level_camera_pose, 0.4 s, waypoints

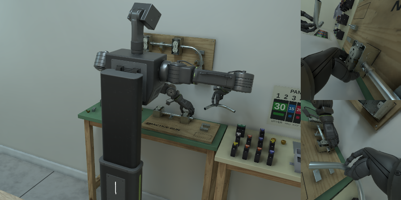R 423 649 1619, -9 100 -1, -14 0 99, 9, tips 13 25 104, 24 45 104, 1 47 103, -8 33 49, -17 32 46. L 269 778 1751, 21 91 36, -85 -1 52, 44, tips 16 -17 104, 17 -74 105, 3 -73 106, -11 -71 102, -23 -63 92. Base. Camera 1717, 1 36 93, 100 -3 0
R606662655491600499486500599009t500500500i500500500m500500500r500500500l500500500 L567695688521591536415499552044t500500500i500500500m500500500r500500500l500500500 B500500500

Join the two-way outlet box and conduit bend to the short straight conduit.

R605663656491600498495501600000t506533484i493486494m503488494r500500499l501500500 L567695688520591536413499550029t499461482i501527496m501521495r501510499
